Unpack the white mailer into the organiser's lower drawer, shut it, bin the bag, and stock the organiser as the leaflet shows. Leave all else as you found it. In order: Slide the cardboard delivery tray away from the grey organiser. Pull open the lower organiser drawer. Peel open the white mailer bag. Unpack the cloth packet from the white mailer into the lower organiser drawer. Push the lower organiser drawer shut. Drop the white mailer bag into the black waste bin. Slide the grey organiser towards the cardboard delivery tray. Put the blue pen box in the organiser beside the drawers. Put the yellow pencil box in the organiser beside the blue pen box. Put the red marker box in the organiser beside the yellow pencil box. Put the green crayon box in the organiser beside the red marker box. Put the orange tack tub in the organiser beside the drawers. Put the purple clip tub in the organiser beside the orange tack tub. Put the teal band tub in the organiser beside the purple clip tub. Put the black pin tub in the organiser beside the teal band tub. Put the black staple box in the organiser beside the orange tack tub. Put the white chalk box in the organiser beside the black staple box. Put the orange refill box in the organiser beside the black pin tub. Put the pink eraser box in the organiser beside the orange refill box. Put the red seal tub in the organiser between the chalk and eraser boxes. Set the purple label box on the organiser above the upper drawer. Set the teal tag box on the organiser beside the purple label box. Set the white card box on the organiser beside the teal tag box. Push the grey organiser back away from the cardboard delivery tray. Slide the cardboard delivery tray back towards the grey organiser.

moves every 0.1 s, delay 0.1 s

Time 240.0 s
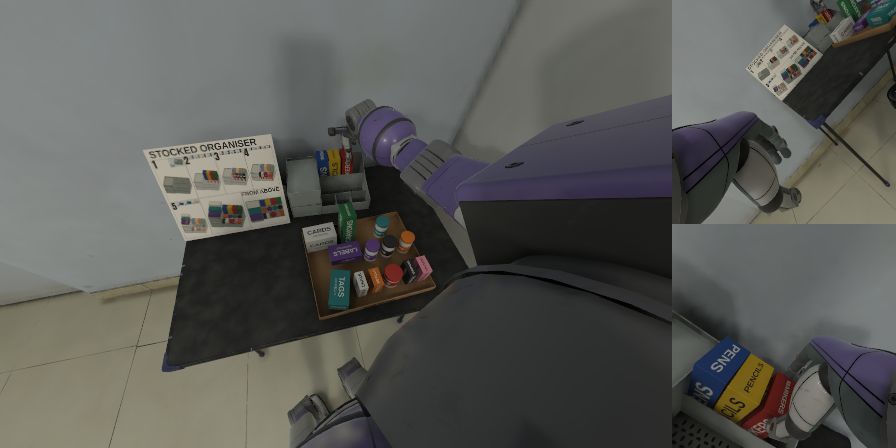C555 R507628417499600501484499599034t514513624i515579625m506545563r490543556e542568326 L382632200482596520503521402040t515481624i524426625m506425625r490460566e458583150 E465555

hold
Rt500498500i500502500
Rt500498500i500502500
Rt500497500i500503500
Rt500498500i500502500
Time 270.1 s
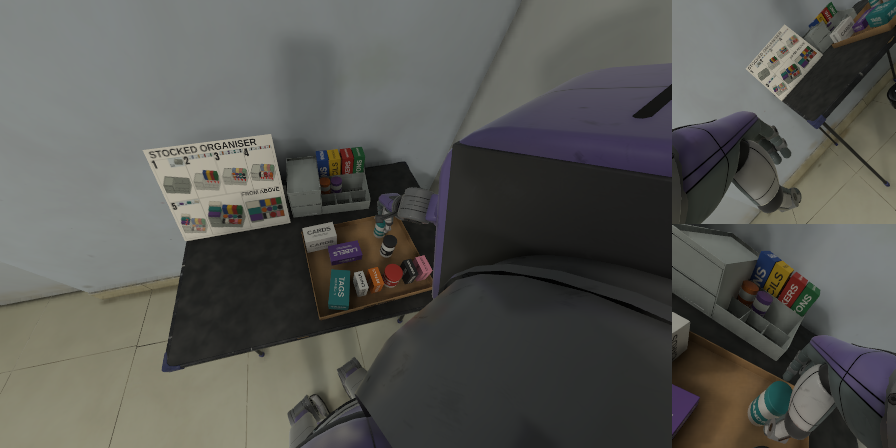C555 R536645356500600500486500599036t515511624i515582625m507544574r490540566e597568290 L382632200482596520503521402040t515481624i524426625m506425625r490460566e458583150 E465555

hold
Rt500503500i500497500
Rt500505500i500495500
Ri500495500
Rt500504500i500495500
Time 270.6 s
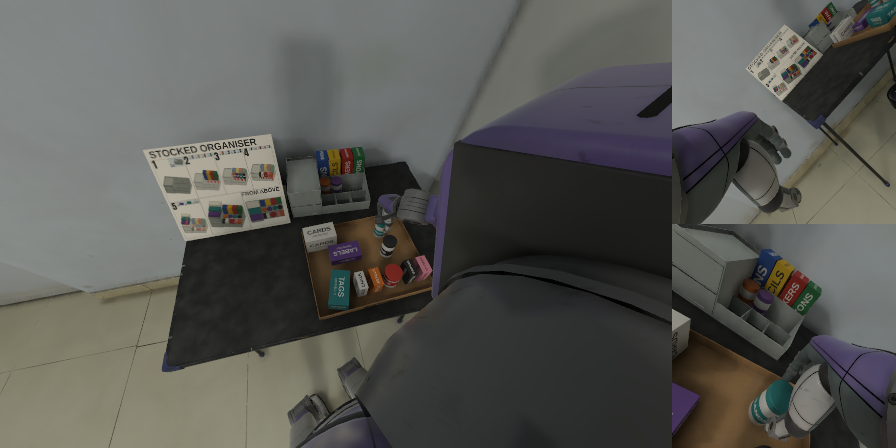C555 R536645356500600500486500599031t515515624i515579625m507544574r490540566e597568290 L382632200482596520503521402040t515481624i524426625m506425625r490460566e458583150 E465555

Rt500504500i500495500
hold
Rt500504500i500496500
Rt500504500i500496500
Rt500500499i500501500
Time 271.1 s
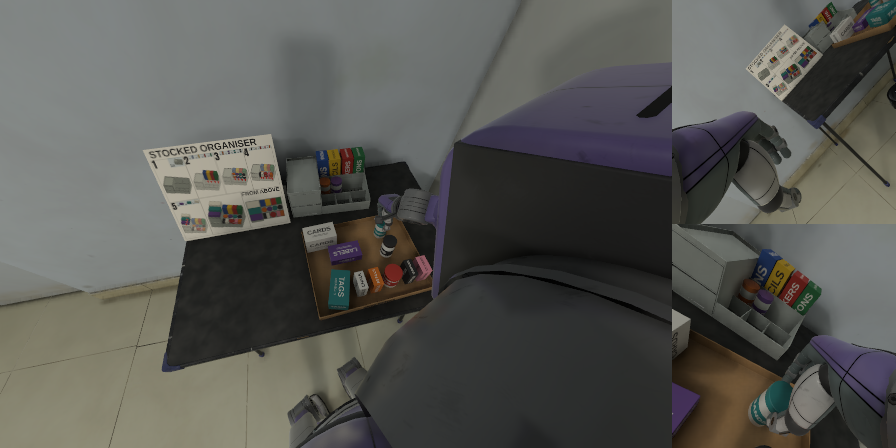C555 R536645356500600500486500599024t515519625i515573625m507544574r490540566e597568290 L382632200482596520503521402040t515481624i524426625m506425625r490460566e458583150 E465555

Rt500504499i500496499m500500499
Rt500508499i501492499m500500497r500500497
hold
Rt501508499i501492499m500500497r500500497
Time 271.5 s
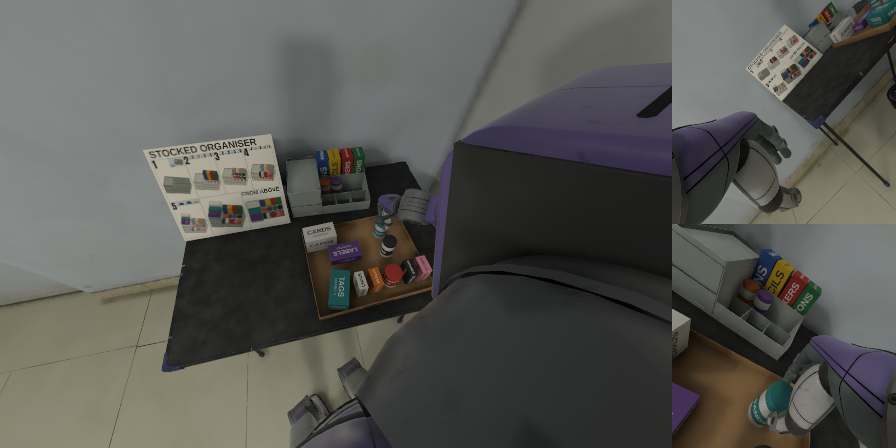C555 R536645356500600500486500599023t515520624i515572625m507544572r490541564e597568290 L382632200482596520503521402040t515481624i524426625m506425625r490460566e458583150 E465555

Rt501509499i501491499m500500497r500500497
Rm500500497
Rm500500497r500500497
hold
